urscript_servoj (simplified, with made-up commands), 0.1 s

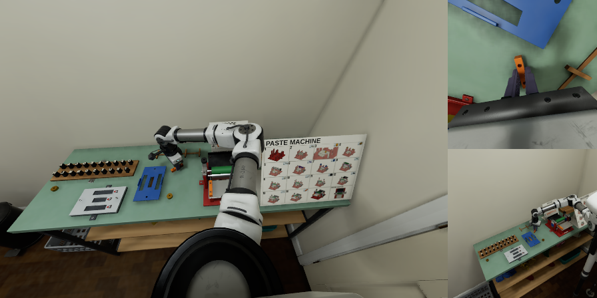R joints 23 89 -105 93 -92 75 -57, 736 204 16, 0 0 -100, 80 60 1, 12. Torso joints 666. Base. Camera 249 -6 657, 68 -5 -73, -8 -100 0
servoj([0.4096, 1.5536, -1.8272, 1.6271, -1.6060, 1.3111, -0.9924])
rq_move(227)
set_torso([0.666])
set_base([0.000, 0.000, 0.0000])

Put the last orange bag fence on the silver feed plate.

servoj([0.4104, 1.5565, -1.8247, 1.6288, -1.6035, 1.3135, -0.9921])
rq_move(239)
set_base([0.000, 0.000, -0.0001])
